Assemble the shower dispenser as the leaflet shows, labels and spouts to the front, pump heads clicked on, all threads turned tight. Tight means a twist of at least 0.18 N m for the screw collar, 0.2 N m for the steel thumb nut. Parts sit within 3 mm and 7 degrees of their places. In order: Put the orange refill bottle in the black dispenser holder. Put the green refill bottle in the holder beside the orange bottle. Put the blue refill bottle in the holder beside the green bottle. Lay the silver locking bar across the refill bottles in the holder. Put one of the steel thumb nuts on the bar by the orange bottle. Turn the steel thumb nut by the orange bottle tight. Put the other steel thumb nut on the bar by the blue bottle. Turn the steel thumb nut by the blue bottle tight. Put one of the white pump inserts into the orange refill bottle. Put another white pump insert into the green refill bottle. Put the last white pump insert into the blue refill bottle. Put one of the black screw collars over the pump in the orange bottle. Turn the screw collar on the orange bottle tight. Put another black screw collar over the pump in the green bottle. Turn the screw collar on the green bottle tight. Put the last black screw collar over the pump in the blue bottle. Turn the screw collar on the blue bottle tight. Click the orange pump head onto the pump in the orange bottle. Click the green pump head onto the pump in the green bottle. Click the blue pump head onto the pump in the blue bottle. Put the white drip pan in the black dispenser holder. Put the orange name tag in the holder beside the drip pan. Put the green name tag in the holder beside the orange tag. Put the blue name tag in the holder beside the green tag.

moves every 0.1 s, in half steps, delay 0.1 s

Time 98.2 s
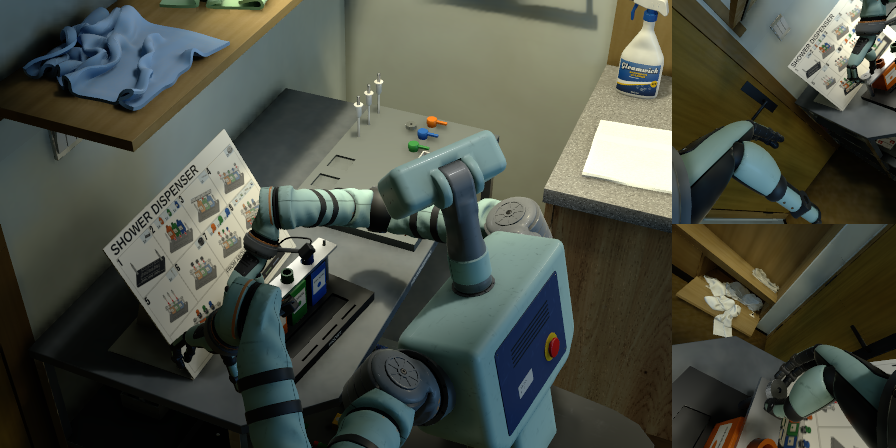C538 R452800574501600500432500427022t513522605i520557605m505556605e514790635 L449753492500600500584500445080t513510603i518411604m503410605e488756426

R503496499500530500500t501514496
R503496499502580501500t501512497m500495499e502480510
R504496497502600501500
R504496497500604500500t502509498m500496499
R503496499500606500500t502507499i499498500m500497499e475430479
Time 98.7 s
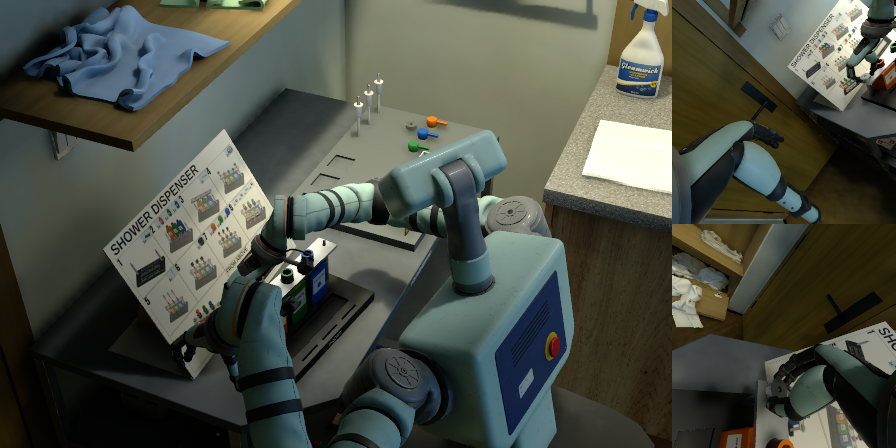C538 R452800574501600500401501484019t511524604i520556605m506556605e513782636 L449752492500600500584500445080t513510603i518411604m503410605e488756425

R501496498501606503500t502504499i499499500m500498499
R503496499501604503500t501502500i500499500m500499500
R503494499502598501500t500500499i501500500m500501500
R502494501502570501500t500499500i500501500m500501500
Rt501498500i500502500m500502500
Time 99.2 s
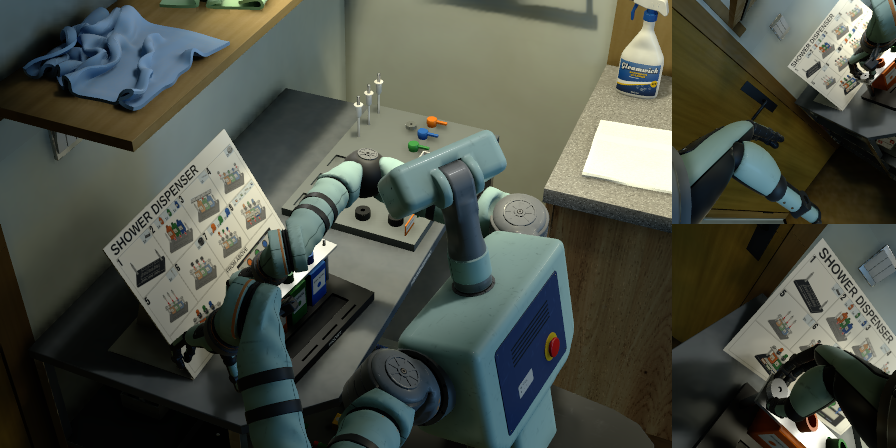C538 R452800574501600500424501565022t511522604i520556605m506557605e507758624 L449753491500600500584500445080t513510603i518411604m503410605e488756426

R504496502502470501500t501498500i500503500m500502500
R504496502500420500500t500497500m500503500e517598553
R503498504497400501500t500498500
R503498504499398502500
R504498502501398503500t501499500i500501500
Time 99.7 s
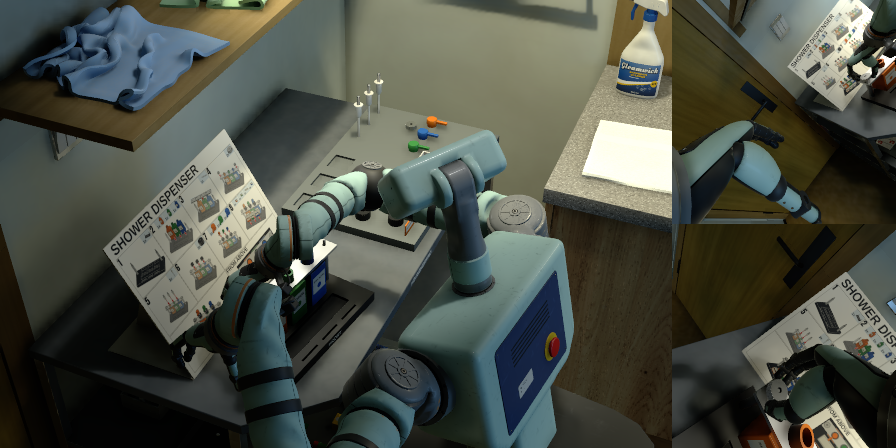C538 R452800574501600500400501505028t511519604i520559605m506561605e511778634 L449752492500600500584500445080t513510603i518411604m503410605e488756426

R503498499499396502500t502503500i500497500m500497500e523576513
R502496501499396502500t502504500i499498500m500498500
R501496503499402502500t502514497i499493499m499493498
R502498501497432501500t501500500i500499500m500499500
R502498501t500509498i500495499m500495499
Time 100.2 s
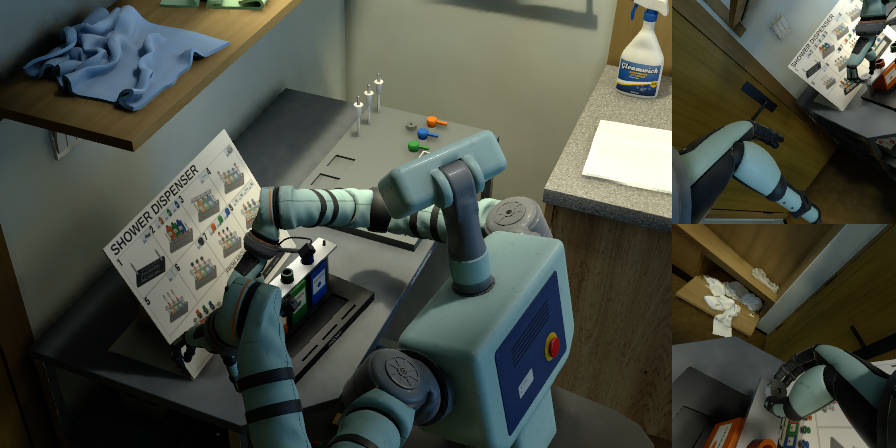C538 R452800574500600500432500427020t515523604i520555605m505556605e514790635 L449752492500600500584500445080t513510603i518411604m503410605e488756426

R502498501502530501500t499513496i499495498m500495498e501500503
R502498501503580499500t499512497
R502496501500600500500i499495499m500495498e495462506
R502496501499604502500i500496500m500495499
R502496501500604500500t500510498
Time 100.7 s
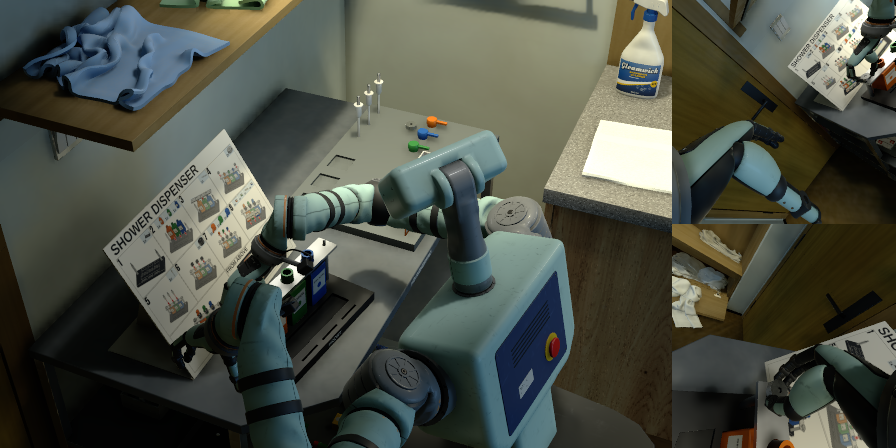C538 R452800574501600500401501484018t514524604i520554605m506556605e513782636 L449752491500600500584500445080t513510603i518411604m503410605e488756425

R502496501500604500500t500507498i500497499m500496499
R502498501502604501500t500502499i499499499m500499499
R502496501501598503500t500499500i499501500m500500499
R504494502501568503500t500499500i499502500m500501500e483436452
R504494502499534502500t500499500i500502500m500502500
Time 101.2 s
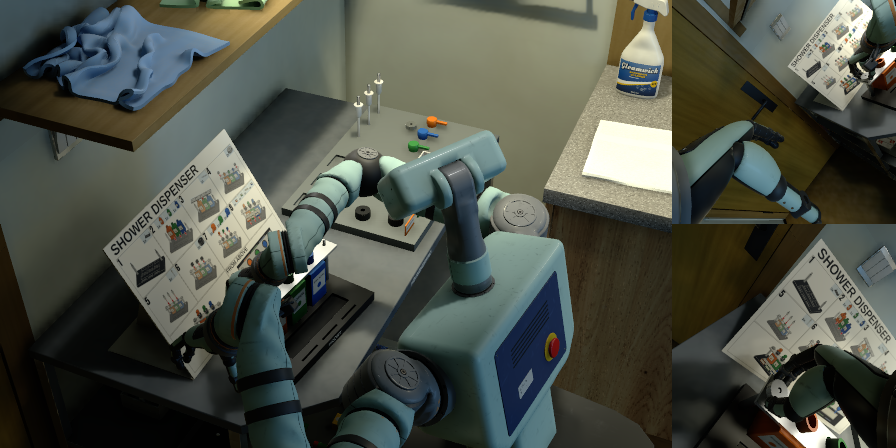C538 R452800574500600501425500566021t513522604i520556605m506557605e507758624 L449753491500600500584500445080t513510603i518411604m503410605e488756426

Rt501498500i500502500m500503500
R504496502500502500500t501498500i500502500
Rm500501500
R503498499
Rt500499500i500501500
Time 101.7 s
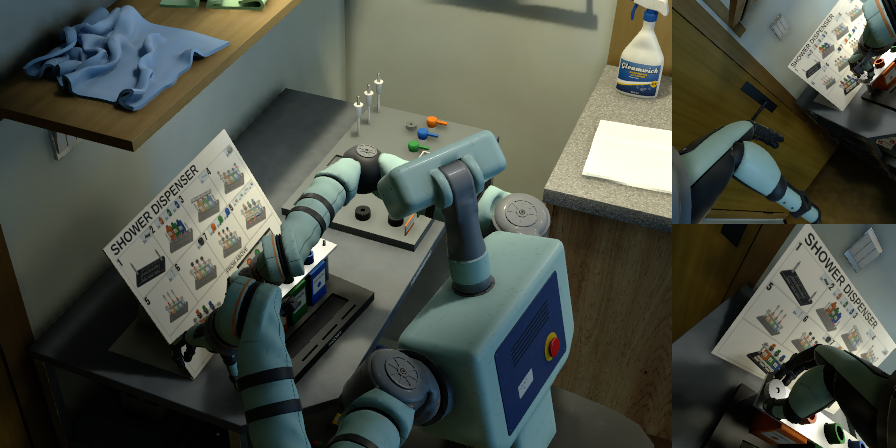C538 R452800574500600500428500570026t514520604i520558605m506560605e506757623 L449753492500600500584500445080t513510603i518411604m503410605e488756426

Rt499498500i500501500
R503498499500494500500i500502500m500501500
R504498497498456499500
R505500498498416499500
R504500502500400500500
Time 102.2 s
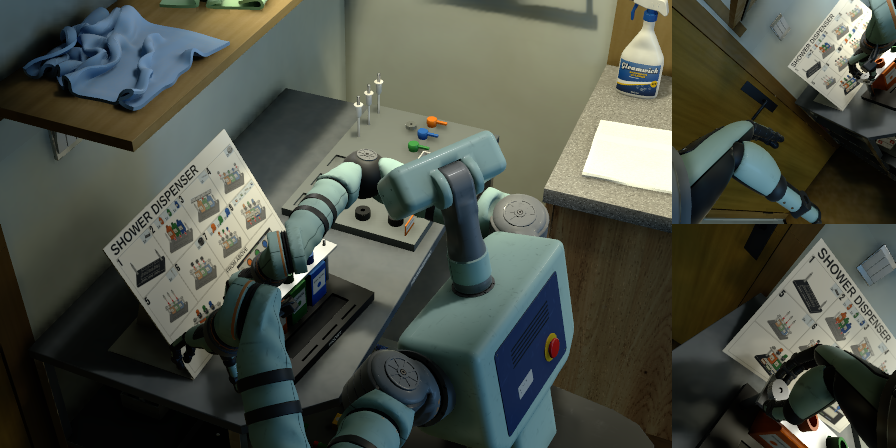C538 R452800573501600500414501551029t513519604i520560605m506560605e507761626 L449753491500600500584500445080t513510603i518411604m503410605e488756426

R503498504499398502500
R503496504499396502500e529594527
R502496501499396502500t500502500i500498500m499498500
R502498501499396502500t500504500i500496500m499496500
R502498501497402501500e503540488
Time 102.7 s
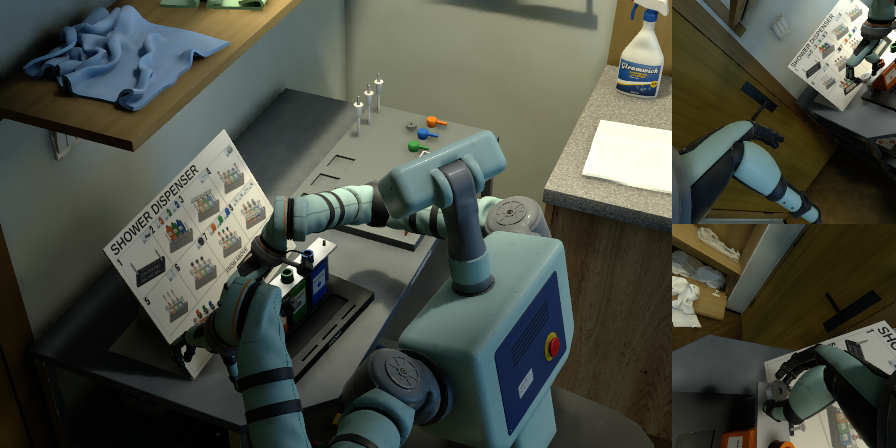C538 R452800574501600501414501448026t513520604i520559605m505559605e514789636 L449753491500600500584500445080t513510603i518411604m503410605e488756425

R502496501497432501500i500499500m500499500
Rt500512497i500496499m500496499
R504498500502532501500t501522493i499491498m500492497
R504498500503580499500t502524491i499490497m500491496e503478512
R503496499500600500500t502519494i499493498m500492497
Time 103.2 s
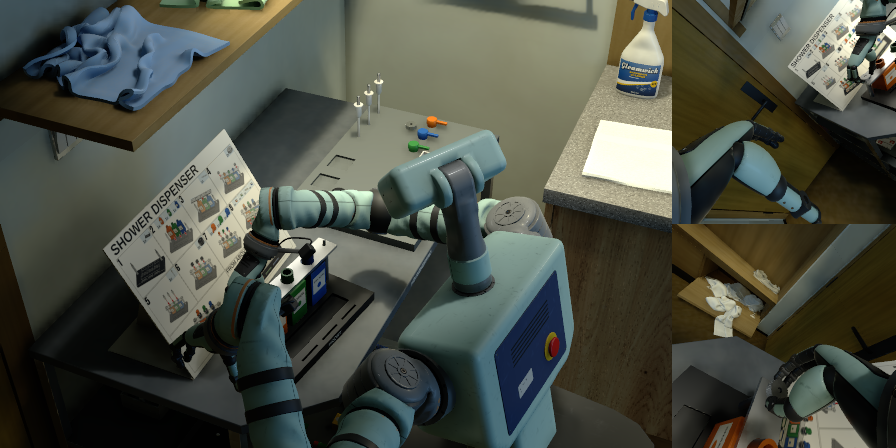C538 R452800574501600500415501447018t513524604i520555605m505556604e515789636 L449752492500600500584500445080t513510603i518411604m503410605e488756425

R501496498499604502500t502516495
R501496498500604500500t502514496i499494499m500493498
R503496499502604501500t502510497i499496499m500495499e468418465
R503496499502606501500t501504500i500499500m500498500
R502496501502600501500t500499500i500501500m500500499
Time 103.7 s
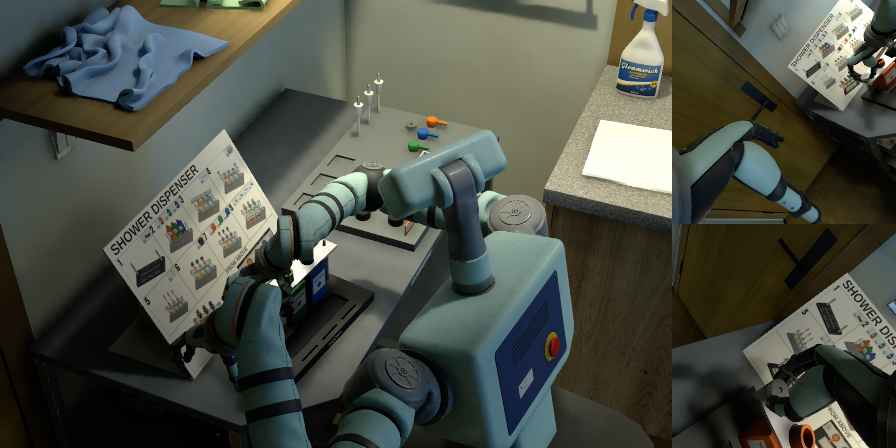C538 R452800574501600499409501542019t512524604i520555605m505557605e508768629 L449753492500600500584500445080t513510603i518411604m503410605e488756426

R504496502502568501500t500499500i500501500m500501500
R504496502501528503500t500498500i500502500m500502500
R504496502500470500500t500498500i500502500m500502500
R504496500500420500500i500502500e516598550
R503498504499400502500i500501500
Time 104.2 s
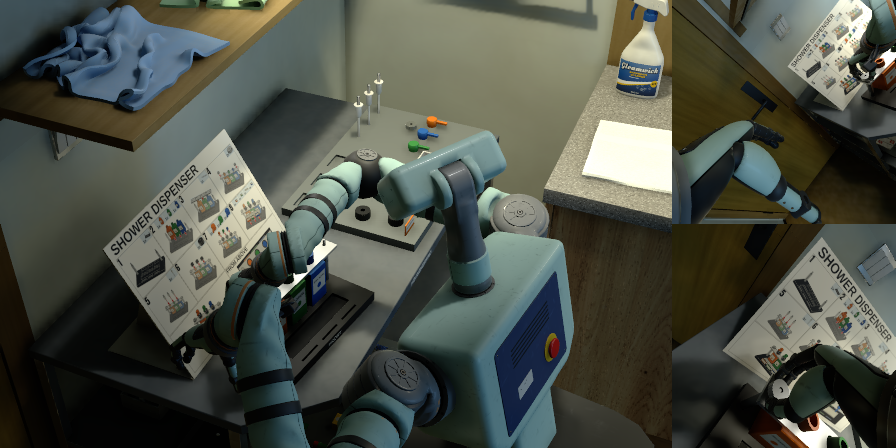C538 R452800573501600500414501551024t512521604i520557605m505560605e507761626 L449753491500600500584500445080t513510603i518411604m503410605e488756426

R503498504499396502500t501498500i500501500
R502496501500396500500t501497500i500502500
R503496499500396500500t500502501i500498501m500499501e523574511
R502498501499396502500m500496501
R502498501499402502500t500503500i500497500
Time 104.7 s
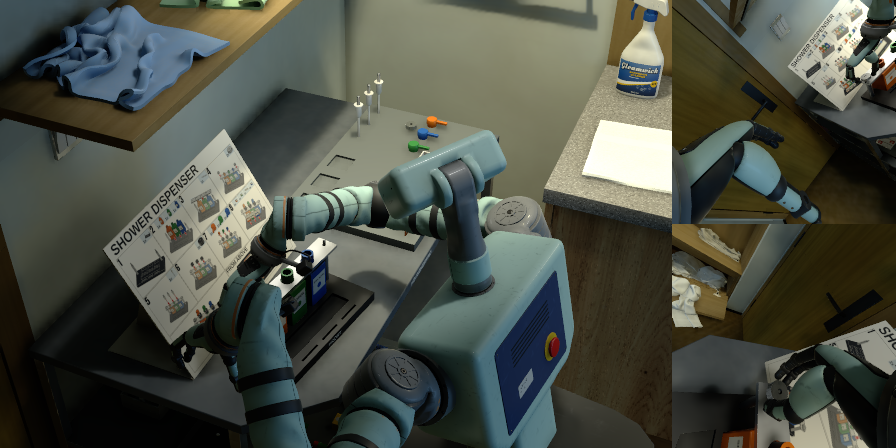C538 R452800574502600501410502457026t513520605i520558606m505560605e514787635 L449752491500600500584500445080t513510603i518411604m503410605e488756425

R504498502499434502500t500504499i500498499m500499499
R502498501499474502500t500503500m500499500
R502498501500530500500t499503499m500499500e501500503
R502498501500580500500t500504499i500499500
R503496499500600500500t501508498i499497500m500497499e494462508
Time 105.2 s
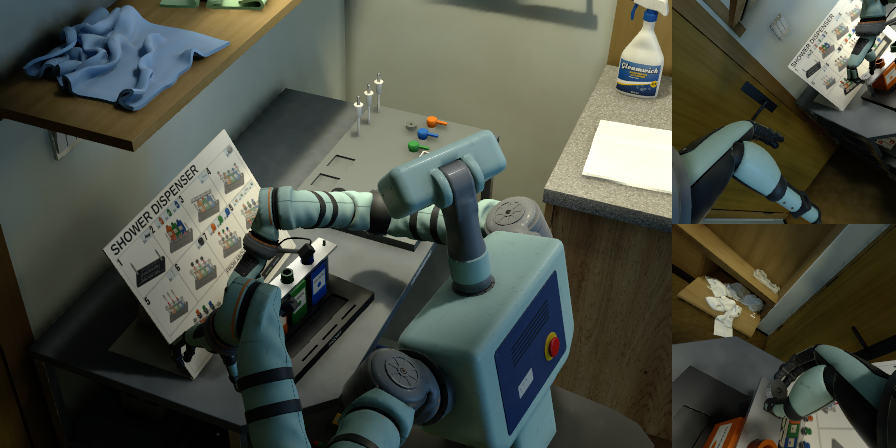C538 R452801574501600500415501448022t512521605i520556605m505556605e515789636 L449753492500600500584500445080t513510603i518411604m503410605e488756426

R504496497500602500500t502510497i499496499m500497498
R503496499502604501500t501508498
R502496501502604501500t501505499m500497499
R503494499501604503500t500501500i500499500m500499500e469406449
R502494501501598503500t500499500i500501500m500500501
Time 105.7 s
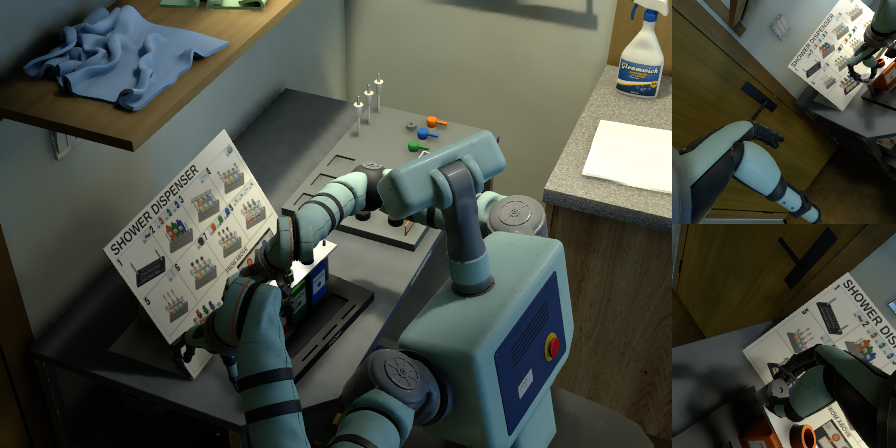C538 R452801574501600500409501542020t512523604i520555605m506557605e508768629 L449753491500600500584500445080t513510603i518411604m503410605e488756426

R504494502502568501500t500498500i500502500m500501500
R504494502500534500500t501498500i500503500m500502500
R504494502500514500500t501497500i500503500m500502499
Rm500502500
Ri500502500
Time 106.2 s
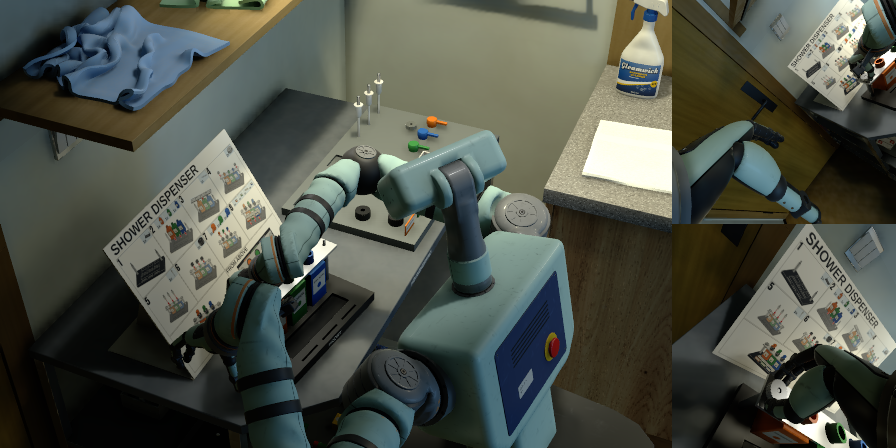C538 R452800574500600500429500570026t512520604i520558605m506560605e506757622 L449753492500600500584500445080t513510603i518411604m503410605e488755426

Rt500498500i500502500
R503498499
hold
R504498500500492500500
R504498500498456499500
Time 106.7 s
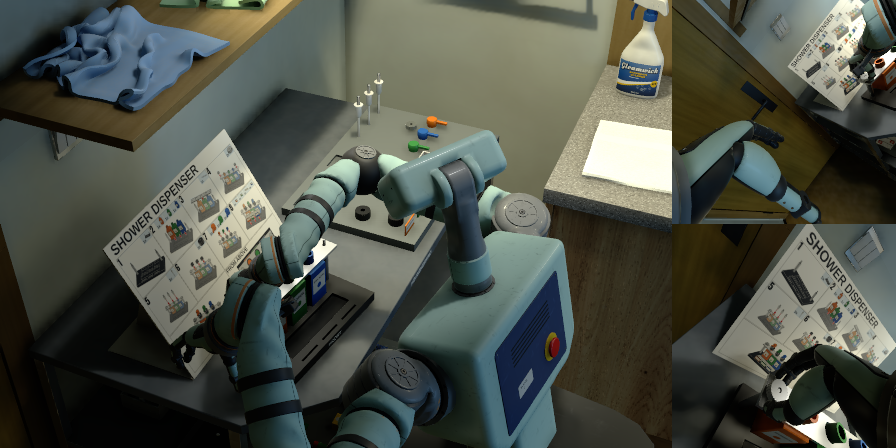C538 R452800574500600500428500569029t512518604i520560605m506560605e506757622 L449753491500600500584500445080t513510603i518411604m503410605e488756426

R504500502498416499500e519606558
R503498504499400502500
R503498504499396502500
R503498504499396502500e530592526
R502498501499396502500t500502500i500498500m500497500
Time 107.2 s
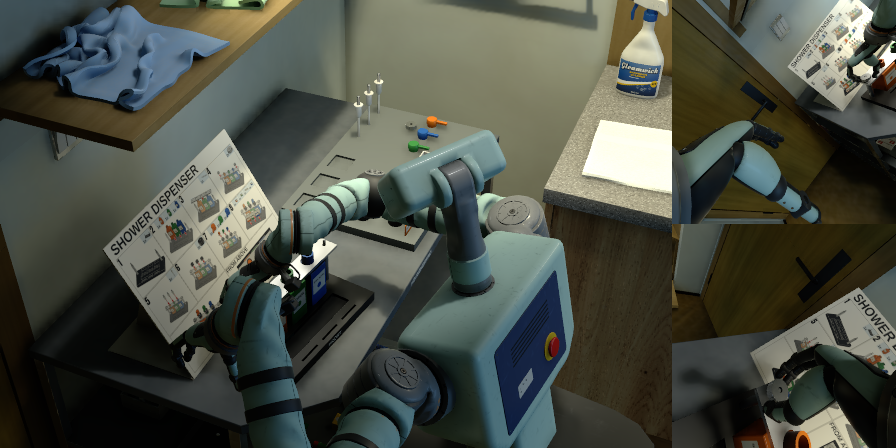C538 R452801574501600500400501495030t512518604i520560605m506560605e511779634 L449752492500600500584500445080t513510603i518411604m503410605e488756426

R502496501499396502500t500504500i500496500m500495500e514556498
R502498501498404499500
R502498501499434502500t501504500i500499500m500498499
R502498501499472502500t501512497i499496499m499495498
R504498502500530500500t502520494i499492498m499491496
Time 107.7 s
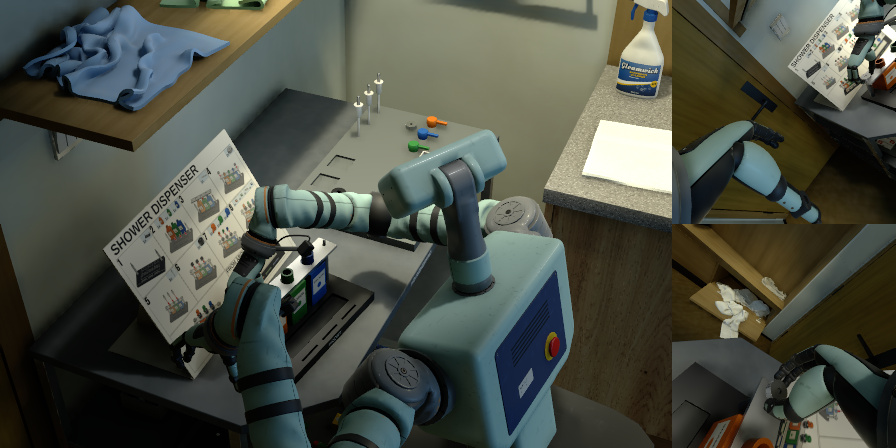C538 R452801574500600500434500425021t513522604i520556605m505556605e514792634 L449753492500600500584500445080t513510603i518411604m503410605e488756425

R504496500500580500500t501518494i499493498m499492497e501482512
R503496499502602501500t502519494i499492498m500492497
R501496498502604501500t502516495i499493498
R501496498500604500500t503514496m500493498e474432481
R503496499499604502500t502510498i500496499m500495499
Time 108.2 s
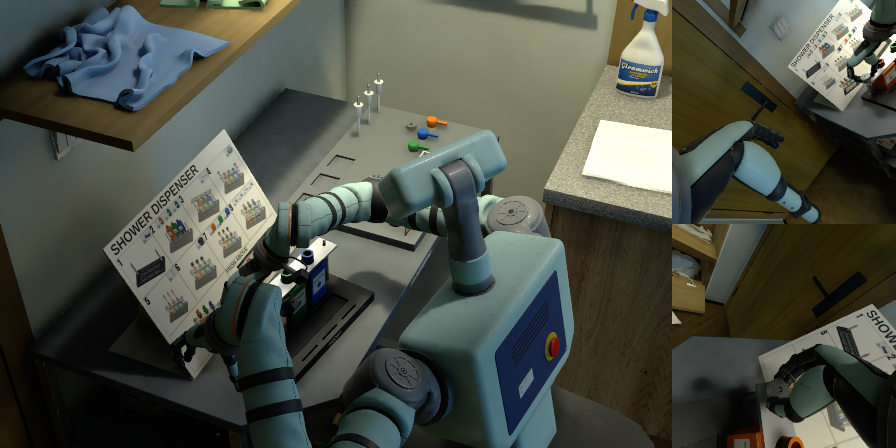C538 R452801574501600500400501504018t511524604i520555605m505555604e512780634 L449752492500600500584500445080t513510603i518411604m503410605e488756426

R503496499502604501500t501503500i500499500m500498500
R503496499502600501500t501500500i500501500m500500499
R503494499502570501500t501499500i500502500m500501500
R502494501502528501500t501499500i500502500m500502500
R504496502500470500500t501498500i500503500m500502500e506544520
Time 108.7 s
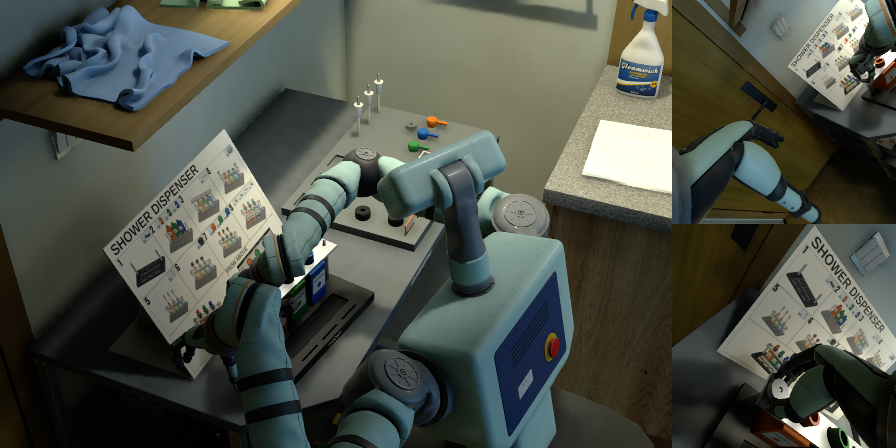C538 R452801574501600500426501568023t511521604i520557605m505557605e506758623 L449753491500600500584500445080t513510603i518411604m503410605e488756426

R504498502500420500500i500501500
R505498503499400502500m500501499
R504498502499396502500m500500499
R502498501499396502500t500499500i500501500m500501500e528592525
R502498501499394502500t501502500i500499500m500499501
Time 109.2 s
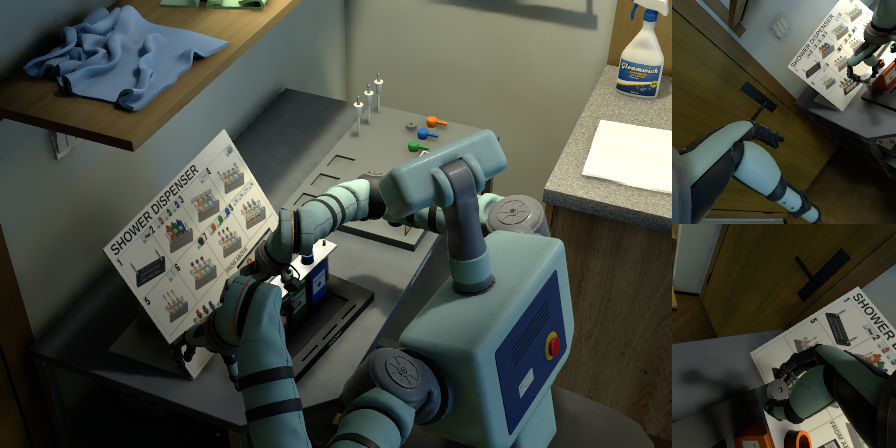C538 R452801574501600500401501486026t512520604i520558605m505559604e513784635 L449752492500600500584500445080t513510603i518411604m503410605e488756425

R502498501499394502500t501503500i500500501m500500501e513556500
R503496504499402502500t502514497i499495499m500495499
R504496502499434502500t500499500i500498500m500497500
Rt500509498i500496499m500496499
R500498500500530500500t500515495i499495499m500495498e500498500
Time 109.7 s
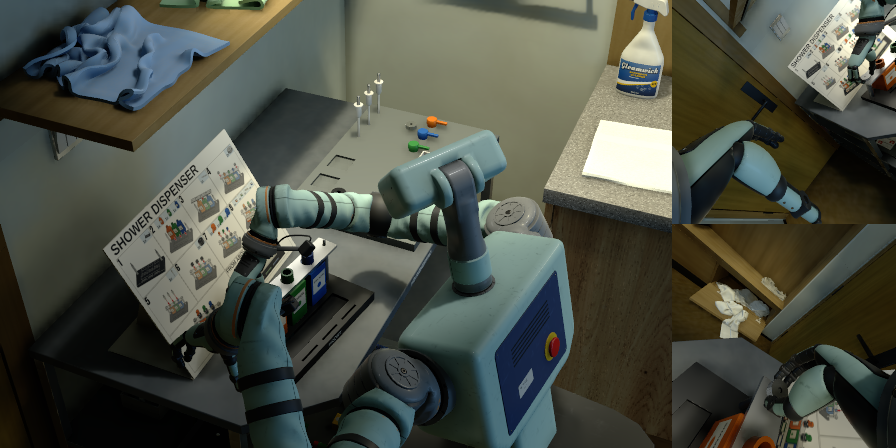C538 R452801574500600500433500426020t514522604i520555605m505556605e514792634 L449752492500600500584500445080t513510603i518411604m503410605e488756426

R500498500501578498500
R502498501500600500500t500516496i499496499m500495499e494464508
R503498499502606501500t500514496
R500496500502606501500t501512497
R500496500499604502500t501508498i500497500m500496499e471418468
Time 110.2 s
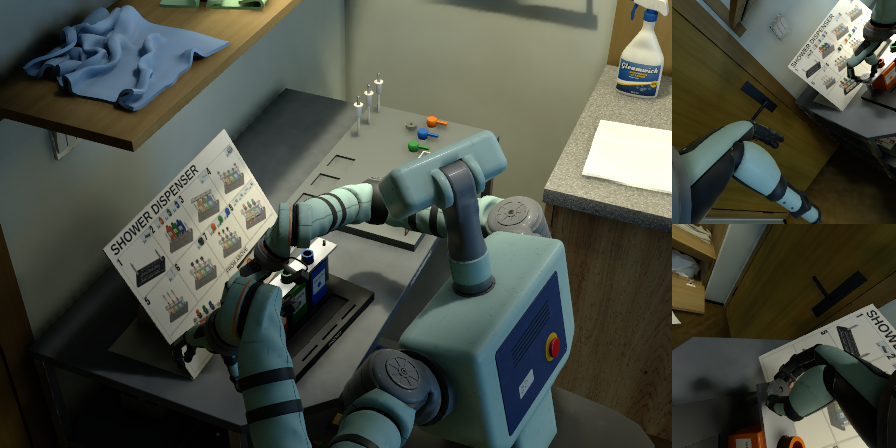C538 R452801574501600500400501504018t513524604i519554605m505556605e511779634 L449753491500600500584500445080t513510603i518411604m503410605e488756426

R502498501499604502500t500503500i500499500m500499500
R502498501502598501500t500500499i500501500m500501500
R502496501502568501500t500499500i500502500m500502500
R504494502500534500500t500499500i500502500m500502500
R504496502500514500500t501499500i500503500m500502500
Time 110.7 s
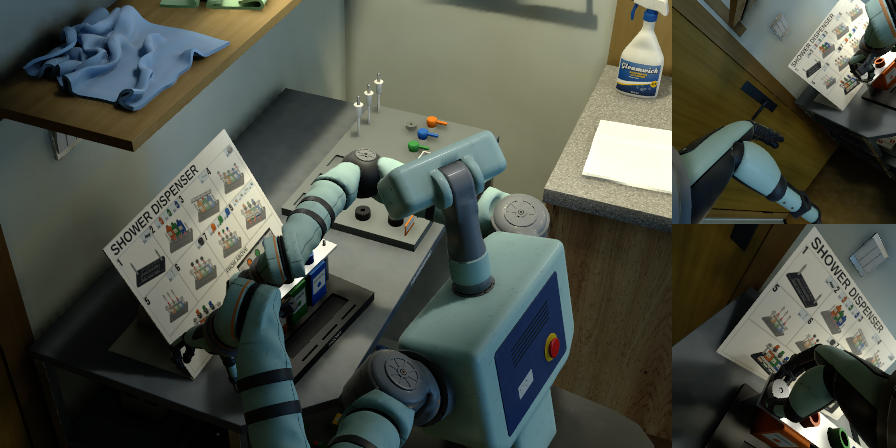C538 R452801574500600500428500569022t513522604i520556605m505558605e506758623 L449753491500600500584500445080t513510603i518411604m503410605e488756426

R504496502t501498500m500502500
Rm500501500
Ri499500500
Rt500499500i500501500
Rt499498500m500501500
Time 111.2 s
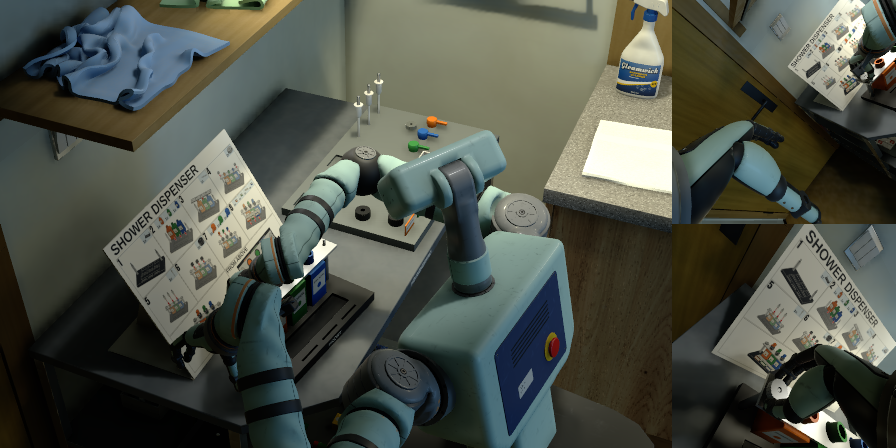C538 R452801574500600500429500571026t513520604i519558605m505560605e506757622 L449753492500600500584500445080t513510603i518411604m503410605e488756426

R504498502500492500500i501502500
R504496500498454499500e508564535
R504496500498416499500
R503496504499400502500
R503496504499396502500
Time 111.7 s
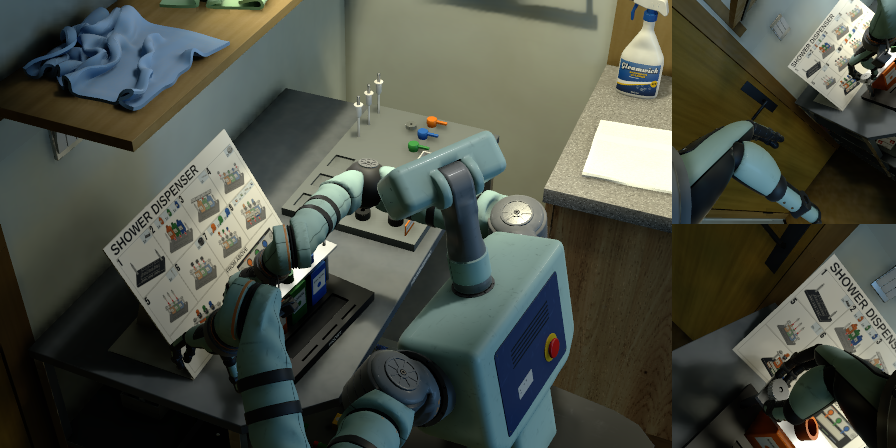C538 R452800574501600500403501525029t513519604i520560605m505561605e509775632 L449753492500600500584500445080t513510603i518411604m503410605e488756426

R504498502499396502500
R502498501499396502500t500502500i500498500m500497500e524576510
R502498501499396502500t500504500i500496500m500495500
R501498503499402502500e503536488
R502496501499432502500i499500500m500499500
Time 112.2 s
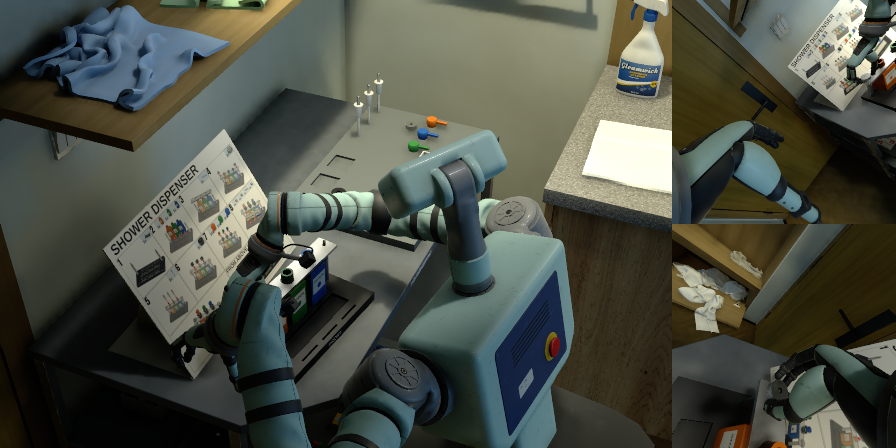C538 R452800574500600500425500434023t513521604i520557605m505557605e514792634 L449753491500600500584500445080t513510603i518411604m503410605e488756425

Rt501512497i499496499m500495498
R504496502500532500500t502521493i499491498m499491496
R504498500501580498500t502522492m499490496e503482512
R503496499500602500500t502519494i499492498
R503496499500606500500t501516495i499493498m500491497
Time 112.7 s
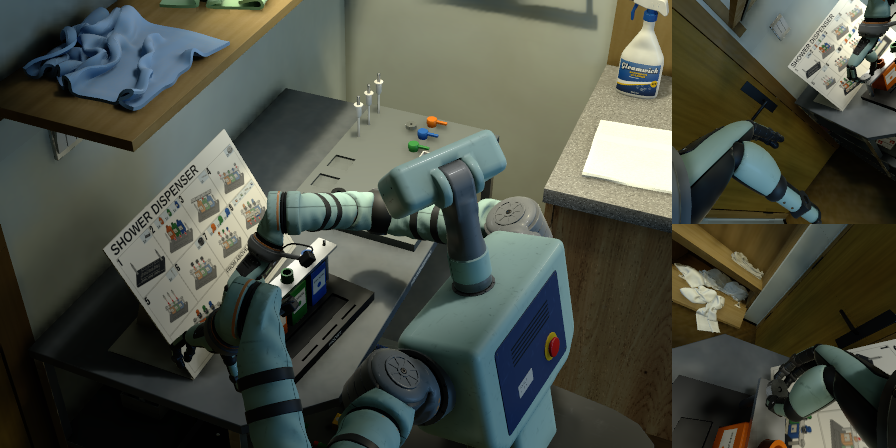C538 R452801574501600500410501456018t513525603i520555605m505556605e515791635 L449752492500600500584500445080t513510603i518411604m503410605e488756425

R503496499502606501500t501514496i499495499m500493498e473430482
R503496499502604501500t501509497i499497499m500495498
R503496499502604501500t501503499i500499499m500498499
R502496501502600501500t501500500i500501500m500500499
R502496501502570501500t501499500i500501500m500501500
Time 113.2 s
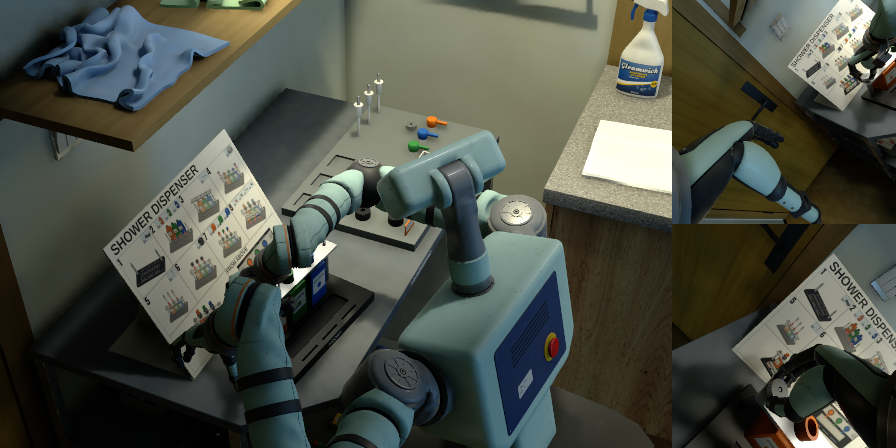C538 R452801574501600500419501559020t512523604i520556604m505557605e507763626 L449753492500600500584500445080t513510603i518411604m503410605e488756426

R504494502t501498500i500502500m500501500
R504496502500468500500t501498500i500502500m500502500e504546520
R504498502500418500500t500498500i500502500m500502500
R505498504500400500500i500501500
R503498504500396500500t500498500
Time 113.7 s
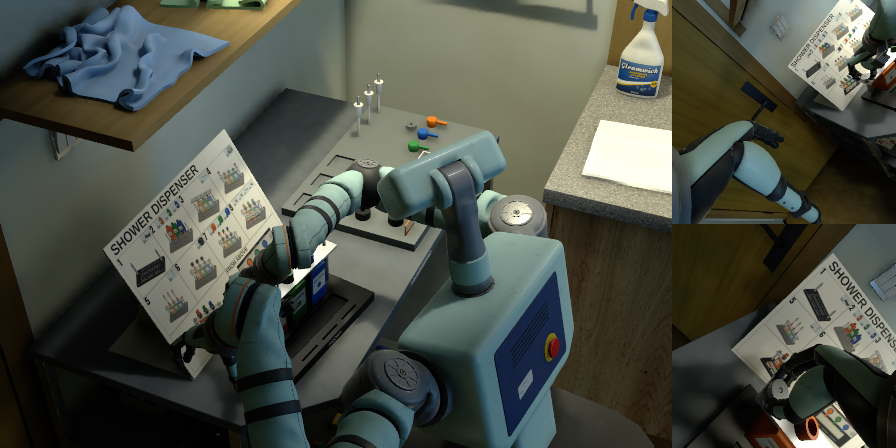C538 R452801574501600500407501536025t513521604i520558605m505560605e508769629 L449753492500600500584500445080t513510603i518411604m503410605e488756426

R503498499499394502500t500498500i500501500e531596524
R503498499499394502500t500501501i500499501m501498501
R504498502499394502500t500503501i500497501m501496501e514556498
R503498504497400501500t500501500i500499500m501498500
R501496503497432501500t500508498i499496499m500496498
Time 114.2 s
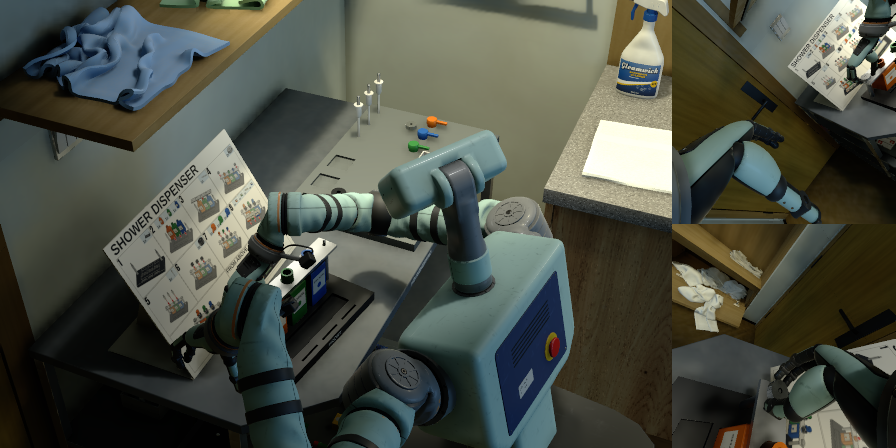C538 R452801574501600500419501441024t513521605i520557605m505558606e514791634 L449753491500600500584500445080t513510603i518411604m503410605e488756425

Rt501511497i499496499m500495498
R503496499502532501500t501513497i499494499m500494498e501498503
R503498499502580501500t501516495i499493498m500494498
R503496499500600500500e496464509
R503496499500606500500t502514497i500495499
